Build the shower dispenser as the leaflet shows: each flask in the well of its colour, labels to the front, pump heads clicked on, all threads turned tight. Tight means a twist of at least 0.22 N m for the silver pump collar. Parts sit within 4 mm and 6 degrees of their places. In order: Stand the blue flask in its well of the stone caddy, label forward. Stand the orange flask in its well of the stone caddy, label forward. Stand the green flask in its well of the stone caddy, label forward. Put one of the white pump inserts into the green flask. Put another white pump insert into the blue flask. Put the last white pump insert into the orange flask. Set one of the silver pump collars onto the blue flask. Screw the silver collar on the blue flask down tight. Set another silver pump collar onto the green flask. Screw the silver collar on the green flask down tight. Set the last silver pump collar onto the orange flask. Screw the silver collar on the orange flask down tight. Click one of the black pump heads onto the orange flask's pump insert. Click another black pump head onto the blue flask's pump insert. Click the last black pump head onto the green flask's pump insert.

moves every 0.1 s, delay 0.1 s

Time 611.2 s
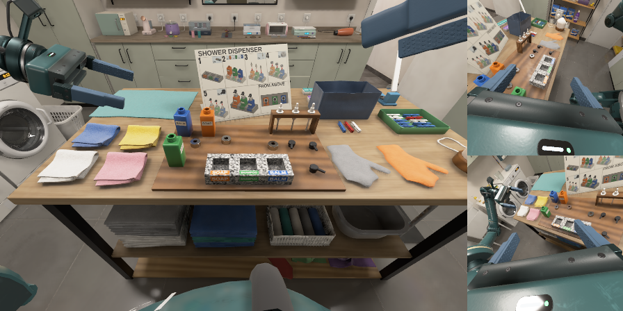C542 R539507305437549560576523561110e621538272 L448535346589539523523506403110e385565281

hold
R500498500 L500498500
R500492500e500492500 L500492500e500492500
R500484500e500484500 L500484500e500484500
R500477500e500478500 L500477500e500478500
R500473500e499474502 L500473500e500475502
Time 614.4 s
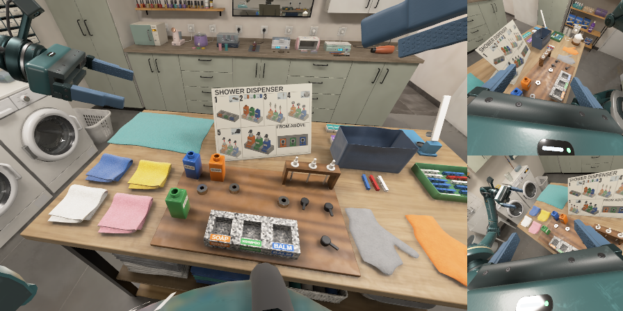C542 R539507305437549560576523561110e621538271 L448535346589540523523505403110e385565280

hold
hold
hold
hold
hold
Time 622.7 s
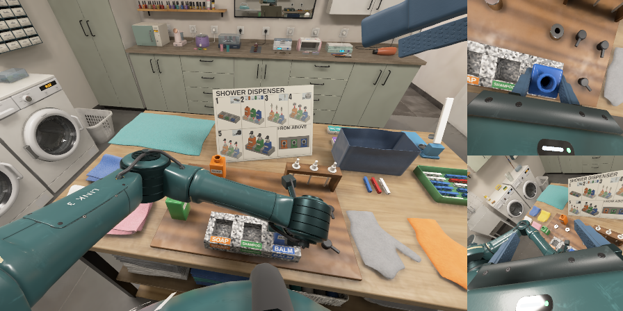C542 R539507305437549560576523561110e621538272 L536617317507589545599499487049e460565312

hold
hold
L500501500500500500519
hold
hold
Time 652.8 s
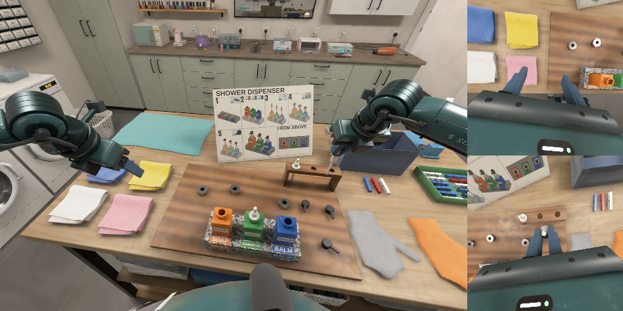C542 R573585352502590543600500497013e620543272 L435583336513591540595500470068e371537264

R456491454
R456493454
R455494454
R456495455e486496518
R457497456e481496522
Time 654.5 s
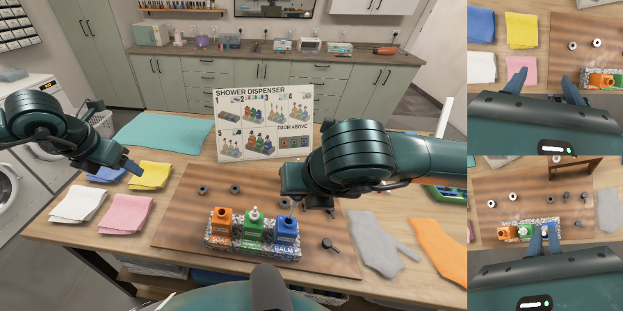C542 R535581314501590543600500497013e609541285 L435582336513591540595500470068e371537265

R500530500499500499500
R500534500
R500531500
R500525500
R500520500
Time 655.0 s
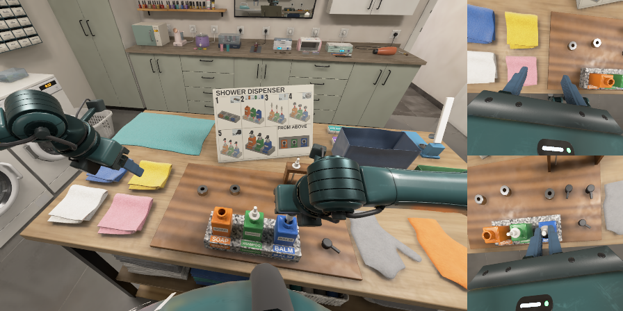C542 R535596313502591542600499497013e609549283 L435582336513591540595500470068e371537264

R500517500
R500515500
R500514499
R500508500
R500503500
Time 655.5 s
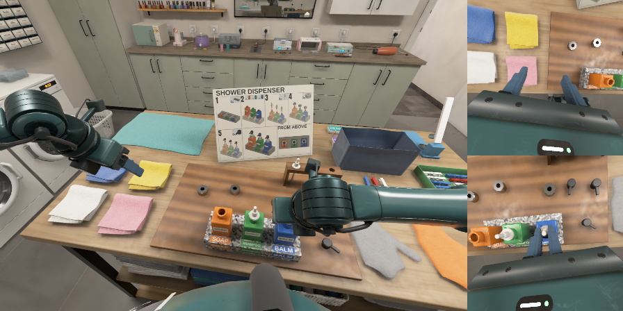C542 R535605313502591542600499497013e609554282 L435582336513591540595500470068e371537264

hold
hold
R500501500500500500521
hold
R500500500
hold
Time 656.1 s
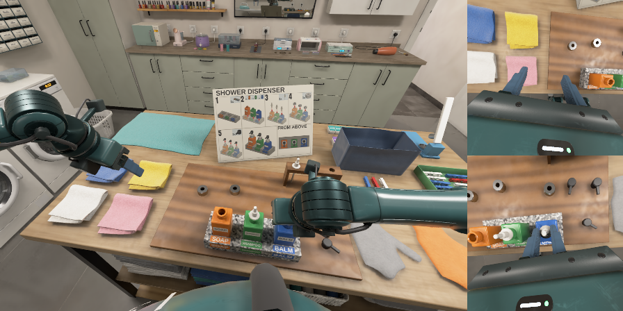C542 R535605313502591542600499497030e609554282 L435582336513591540595500470068e371537264

hold
hold
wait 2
R500493500
R500483500
R502475504500499500500e503483502
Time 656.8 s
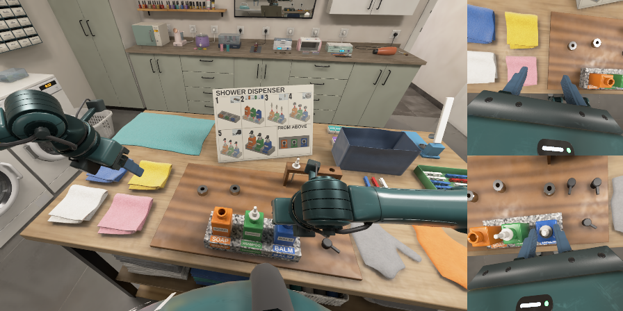C542 R535604313502591542600499497034e609554282 L435582336513591540595500470068e371537264

R505472513500498500500
R510476528500496500500
R515486544500494500500
R520496555501493500500
R521503558501492501500
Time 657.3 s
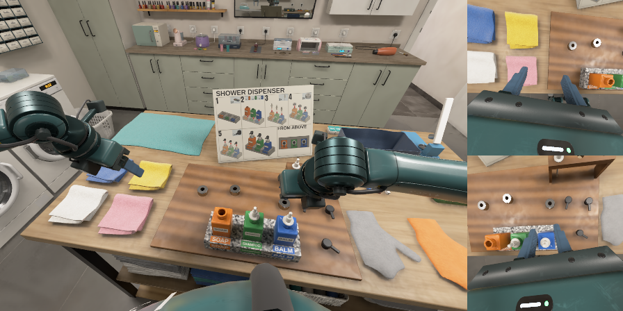C542 R539593324500591542600499503034e612546281 L435583336513591540595500470068e371537265

R521507559501492501500
R521510558501492500500e496499504
R520513557501492500500
R519514555502493500500
R516516546502494500500
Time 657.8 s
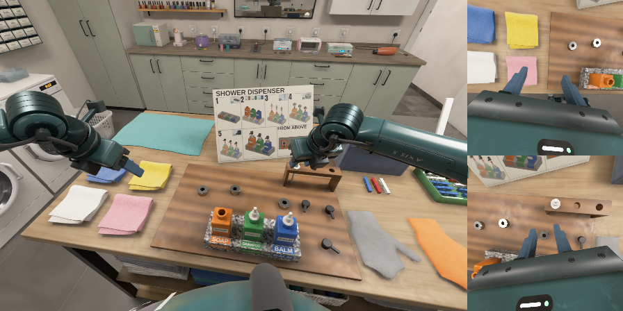C542 R550597355493590543599499517034e611546282 L435583336512591540595500470068e371537264

R512515533501496500500
R507511519
R502505508501499500500
hold
hold
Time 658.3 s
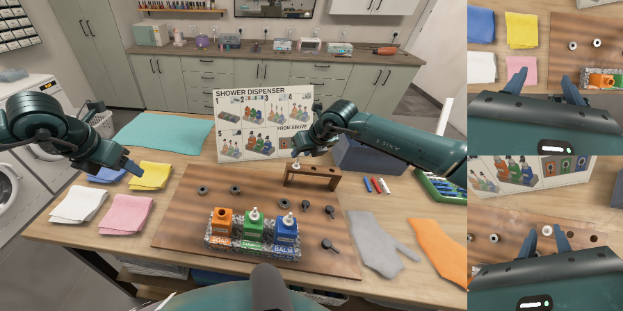C542 R556602370490590543597500523034e606549286 L435583336512591540595500470068e371537264

hold
hold
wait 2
R500513500
R500526500
R500530500499500500500
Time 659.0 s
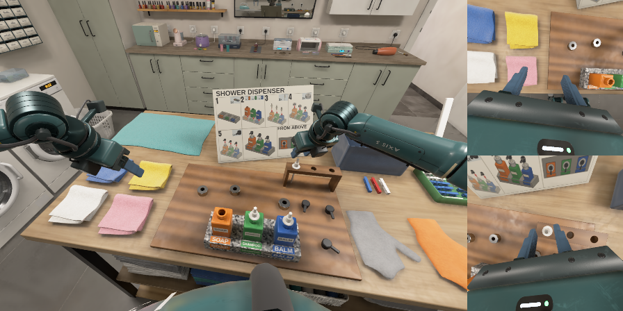C542 R556604370490589544597499523034e606550286 L435583336513591540595500470068e371537265

R499522500
R499513500
hold
hold
hold
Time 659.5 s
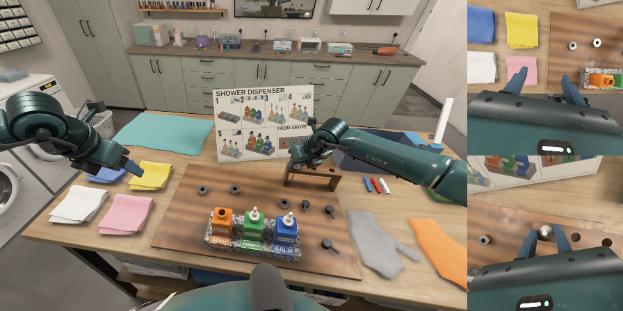C542 R555614370490590543597500523034e604554286 L435583336513591540595500470068e371537264

R501500500500500500466
hold
R500500500
hold
hold
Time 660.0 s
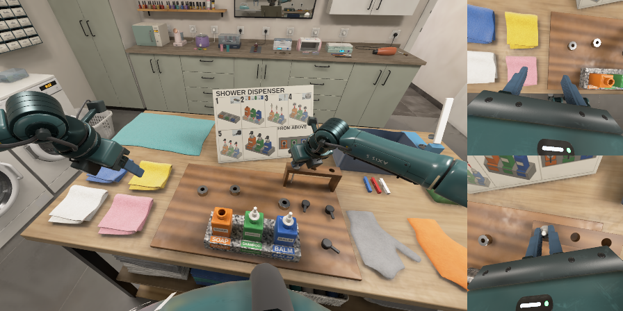C542 R555614370490590543597500523013e604554286 L435583336513591540595500470068e371537264

hold
R500493500
R500480500
R500464500
R500451499
R496451497
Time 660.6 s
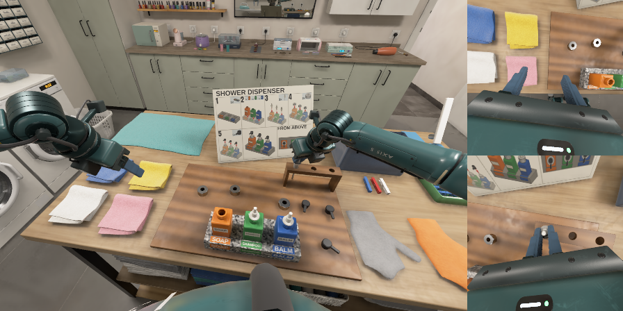C542 R555606370490590543597500523013e605551286 L435583336513591540595500470068e371537264

R490461492
R478473482
R464480471e498488503
R453484463
R448488459500500500500
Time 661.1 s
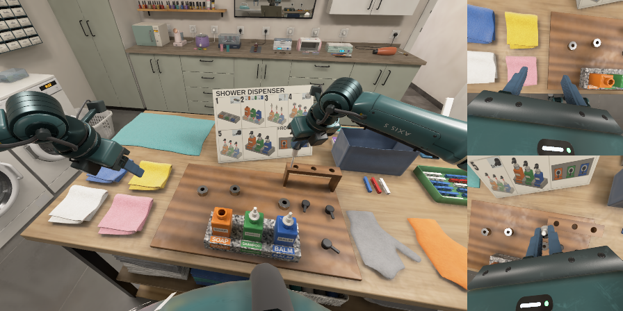C542 R547587363490590543597500523013e606543287 L435583336512591540595500470068e371537264

R447491458
R448492457
R448493458
R447494458500500501500
R448496458
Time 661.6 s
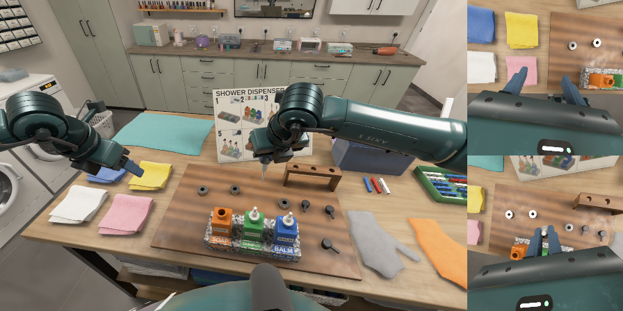C542 R519582341490589544597499523013e596540294 L435583336512591540595500470068e371537265

R449497459
R456499464e458494514
R467502473e467496509 Le499499499
R480503484
hold
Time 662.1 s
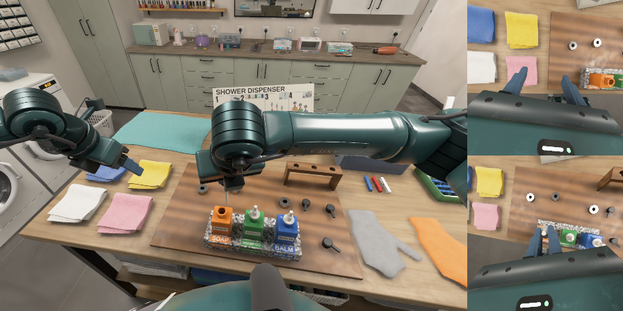C542 R496580321490589544597500523013e576537301 L435582336513591540595500469068e372537265

hold
hold
R500500500
hold
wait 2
R500509500
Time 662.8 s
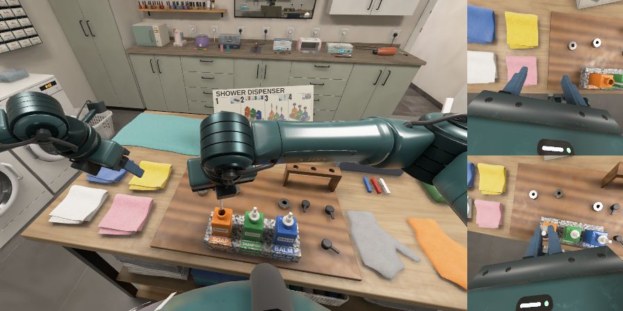C542 R494581320489589544597500523013e574539301 L435583336513591540595500470068e371537264

R500520500
R500530501499500499500
R500534501
R499532500
R500526500
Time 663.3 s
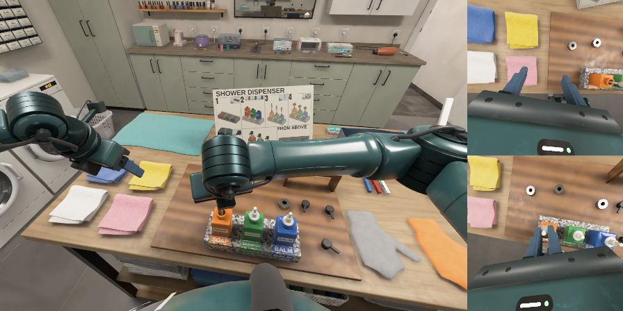C542 R493594320490590543597499523013e574546301 L435583336513591540595500470068e371537264

R500520500
R501517500
R500515500
R500514500
hold
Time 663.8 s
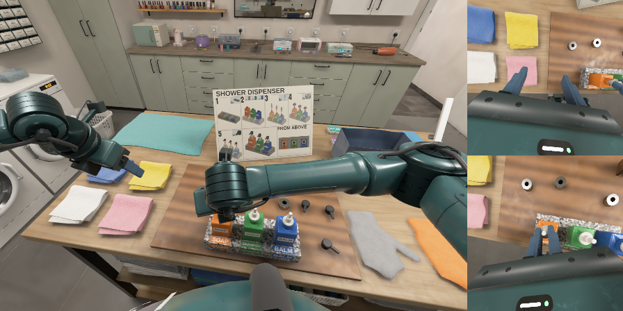C542 R493603320490590543597499523013e574550300 L435583336513591540595500470068e371537264

R500502500
hold
hold
R500500500500500500540
R500500500500500500540
R500500500500500500536
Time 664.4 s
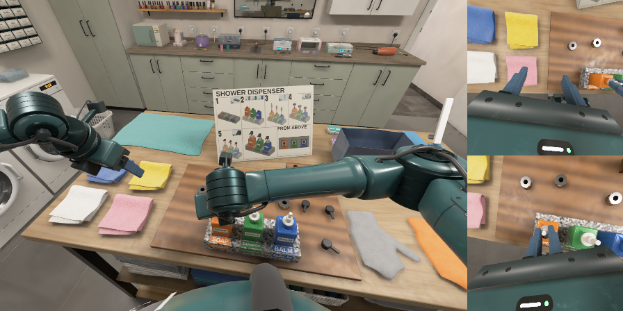C542 R493605320490590543597499523018e574552300 L435583336513591540595500470068e371537264

hold
hold
hold
hold
hold
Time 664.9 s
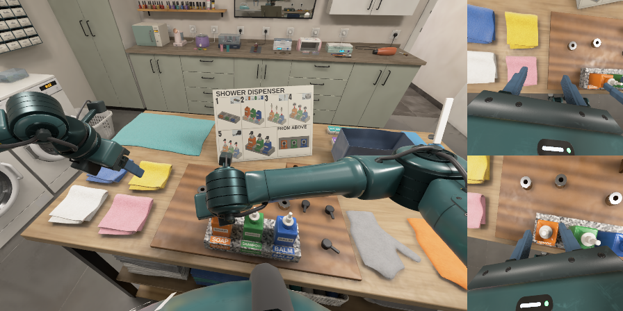C542 R493605320490590543597499523054e574552300 L435583336513591540595500470068e371537264

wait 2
R500492500
R500480500
R505472502499497500500
R514472506496491499500
R527483514493484497500
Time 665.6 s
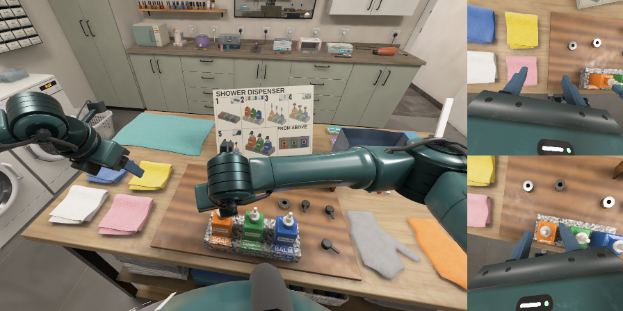C542 R495597320489590541596500526054e575548300 L435583336513591540595500470068e371537264

R541503521490477495500
R550522525488473494500
R553532526488471493500
R551536525490470492500
R550539525491469490500
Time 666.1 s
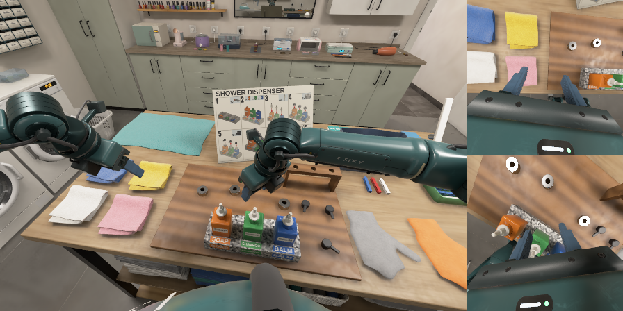C542 R518604332485597518576500565054e594546294 L435583336513591540595500470068e371537264

R549541524492469489500
R548542523493470488500
R541537520495475490500
R529530514497483493500
R516519508499491496500
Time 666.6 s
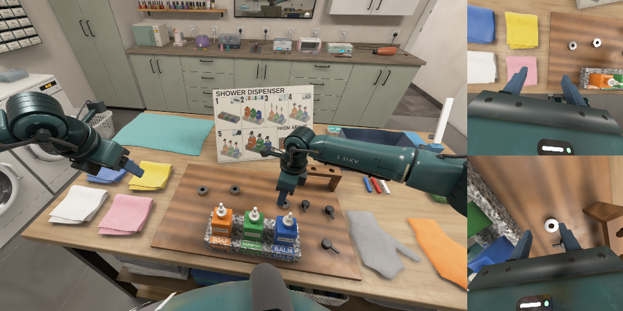C542 R541624343498600500536500593054e595551292 L435583336512591540595500470068e371537264

R506509503500496498500
hold
hold
hold
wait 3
R500511500
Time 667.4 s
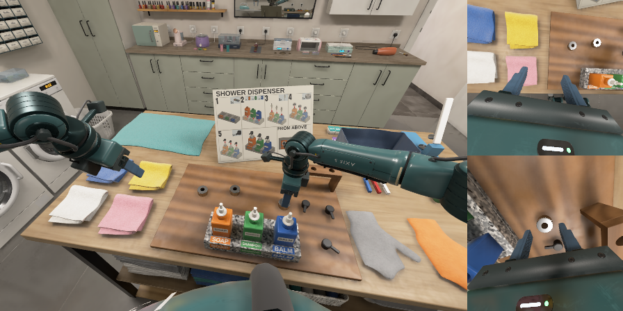C542 R544628345501600500530500595054e594553293 L435583336513591540595500470068e371537264

R500522499500500501500
R500526499
R500520500
R499511500
hold
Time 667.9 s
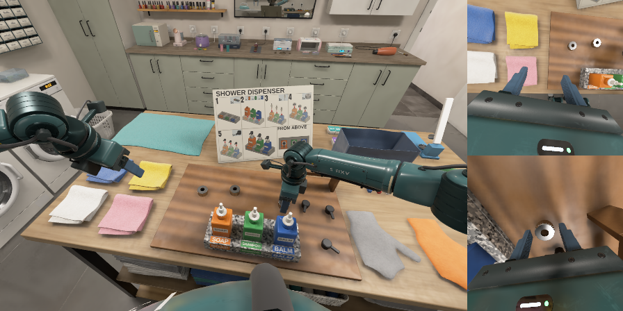C542 R544637344500600500530500595054e592557292 L435583336512591540595500470068e371537264

hold
hold
R500500500500500500460
R500500500500500500460
R500500500500500500460
R500500500500500500460
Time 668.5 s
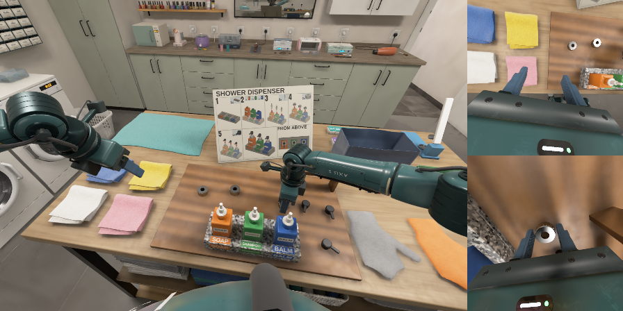C542 R544638344500600500530500595040e592558292 L435583336513591540595500470068e371537264

R500500500500500500463
hold
R500494500500498500500
R500483500500494500500
R500472498500482500500
R499465495500466500500
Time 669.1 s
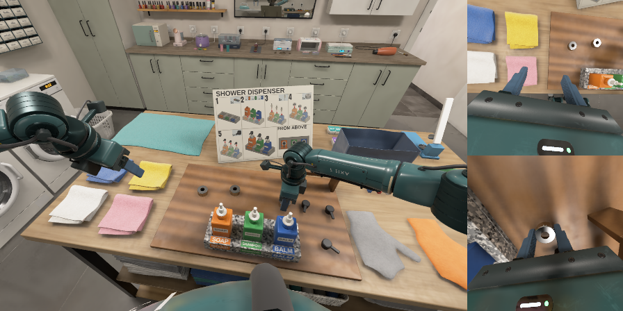C542 R544633344500600500524500597036e594554292 L435583336513591540595500470068e371537264

R498462491500454499500
R497462488499450499500
R496464484499450499500
R495466482499450500500
R494468478499450500500
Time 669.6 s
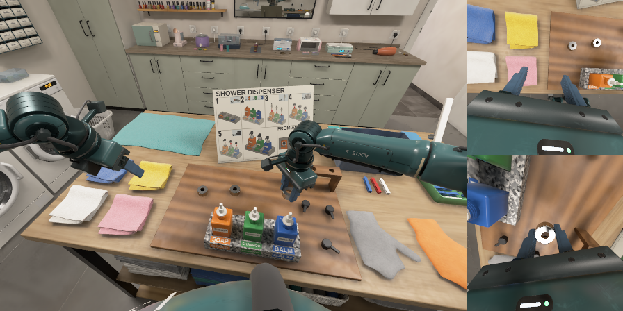C542 R543616339500600500452500588036e599545291 L435583336513591540595500470068e371537264

R493469476499450499500
R493471474500450499500
R493474472499450499500e509483496
R492478469499451500500e507485495
R491481467499451499500
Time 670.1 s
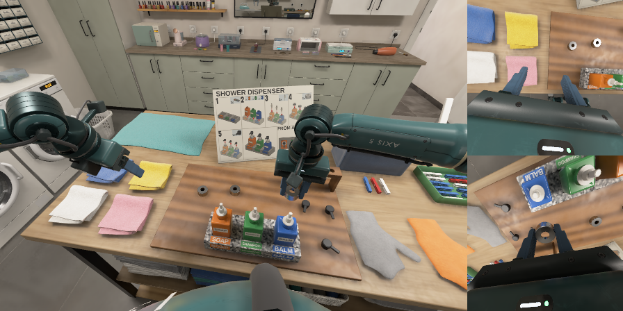C542 R539600327500600501401500516036e604536289 L435583336513591540595500470068e371537264

R492489469500457499500
R494500476500469500500
R496506485499482500500
hold
R499501498
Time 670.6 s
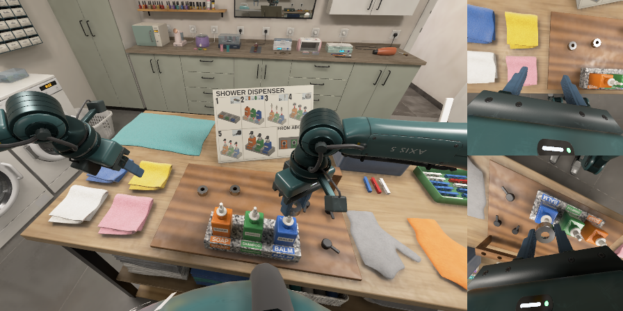C542 R536596313500600500413501451036e606534287 L435583336513591540595500470068e371537264

hold
hold
hold
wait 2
R500508501
R500516501499500501500
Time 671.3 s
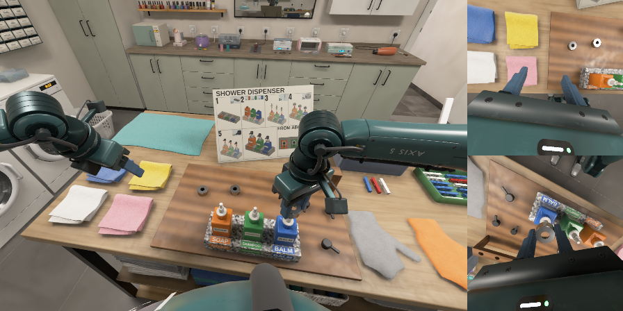C542 R536596312500600500413501452036e606534287 L435583336513591540595500470068e371537264

R500520501
R500520501
R499516500
R499512500
R500509500
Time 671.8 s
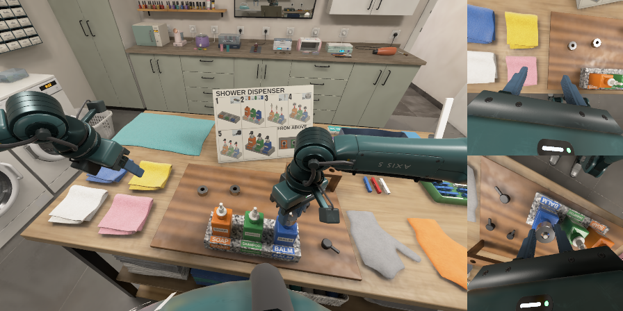C542 R535605313500600499413499452036e605540287 L435583336513591540595500470068e371537264

R501509500
R501510500
hold
L500500500
hold
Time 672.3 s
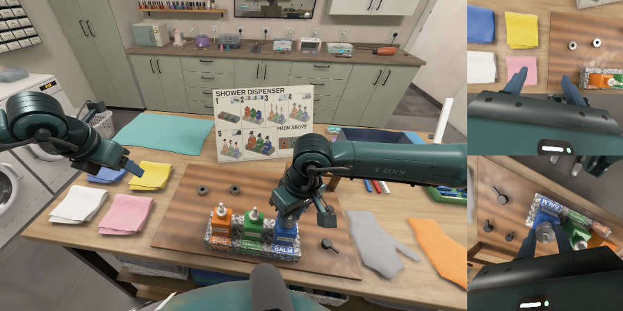C542 R536608313500600499413499451036e605541288 L435583336513591540595500470068e371537265

R500500501
hold
hold
hold
R500502500500525500500
R500503500500550500500
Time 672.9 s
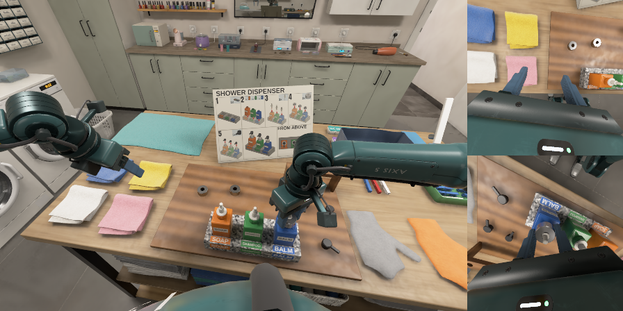C542 R536607313500600499413499452036e605540287 L435583336513591540595500470068e371537264

R500503500500561500500
R499503500499562500500
R499503500499563500500
R500503500500563501500
R500503500500563501500e502504498
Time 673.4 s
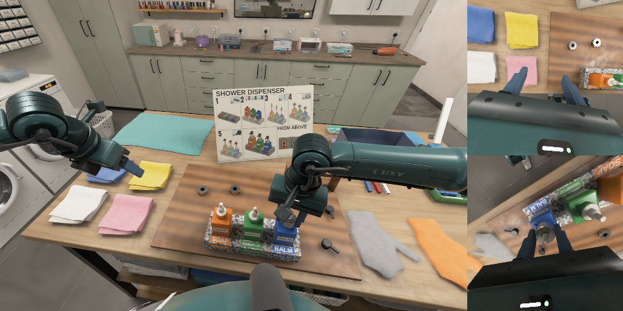C542 R535608313500600499412501548036e605543287 L435583336513591540595500470068e371537265

R500503500500563501500
R499503500500563501500
R500503500500563501500
R500503500500563501500
R500503500499563500500
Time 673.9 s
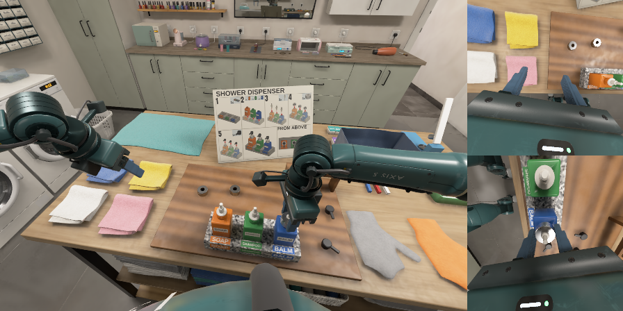C542 R535608313499600500505500600036e606546286 L435583336513591540595500470068e371537265

R500503500499562500500e501504499
R500503500500562500500
R500503500500563501500
R500503500500563501500
R500503499500563501500
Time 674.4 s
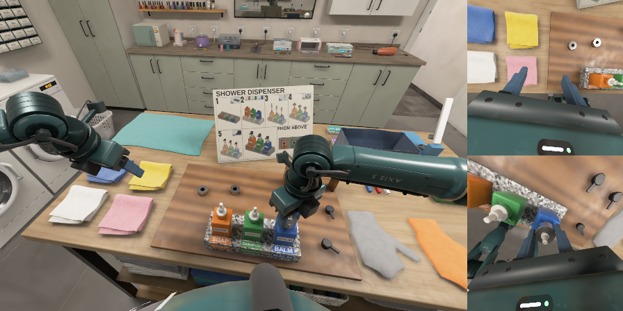C542 R536608313500600500592500539036e606549286 L435583336513591540595500470068e371537265

R499503499500560501500
R499503500500546501500
R499503500499531501500
R499503500500523501500
R499503500500521501500
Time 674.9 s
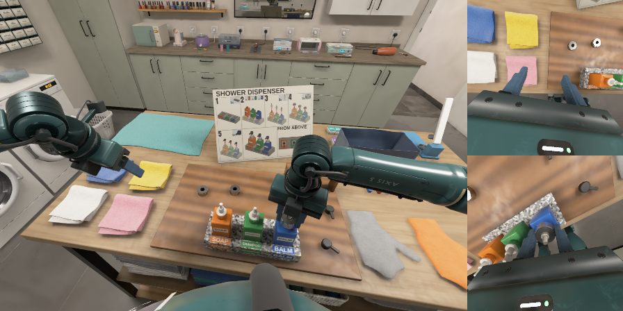C542 R536608313500600500588500453036e605553285 L435583336512591540595500470068e371537265

R499503500500521501500
R499503500500524501500
R499503500500538501500e500503499
R499503500500549501500
R499503500500536501500
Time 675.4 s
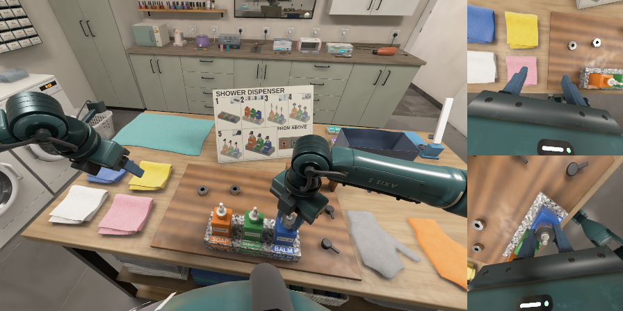C542 R536608313500600499557499418036e605554285 L435583336513591540595500470068e371537265

hold
hold
hold
R500500500500500500500
hold
hold
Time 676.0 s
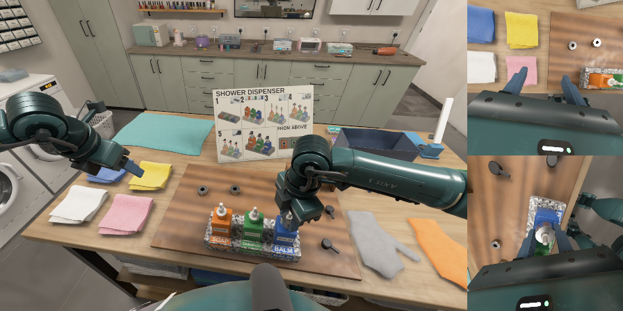C542 R536608313500600499529499404036e605555285 L435583336512591540595500470068e371537264

hold
R499501500500499500510
R499502500500495500500
R499502500500475500500
R500501500500454500500
R500500500500442500500
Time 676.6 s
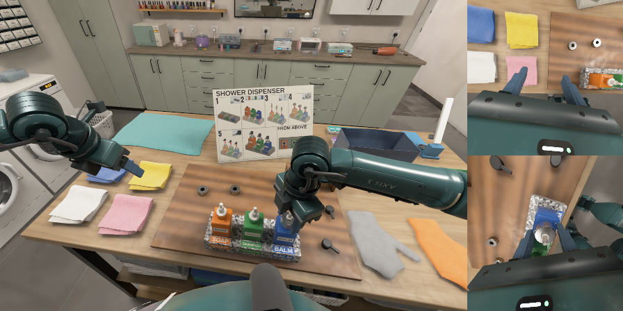C542 R535609313500600499543499410046e605555285 L435583336513591540595500470068e371537264

R500500500500439500500
R500500500500439500500
R500500500500440500500
R500500500500440500500
R500500500500439500500
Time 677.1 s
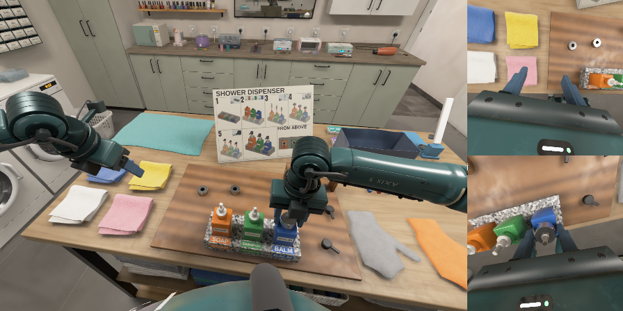C542 R535609313500600500600500505046e605551286 L435583336513591540595500470068e371537264

R500500500499439500500e501490502
R500500500499439500500
R500500500500439500500
R500500500500440500500
R500500500500440500500
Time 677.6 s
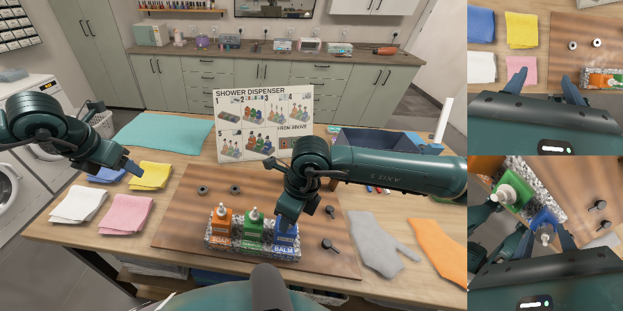C542 R535609313500600499551501586046e605548286 L435583336513591540595500470068e371537264

R500500500500439500500
R500500500500439500500
R500500500500439500500
R500500500500440500500e498492502
R500500500500440500500
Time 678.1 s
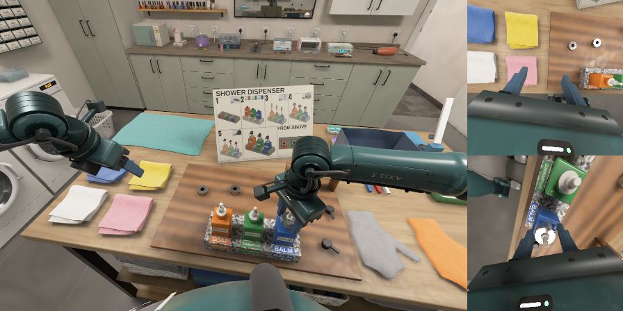C542 R535609313500600500446500584046e605545287 L435583336513591540595500470068e371537264

R500500500500439499500
R500500500500439499500
R500500500499439500500
R500500500499444500500
R501500500500464500500
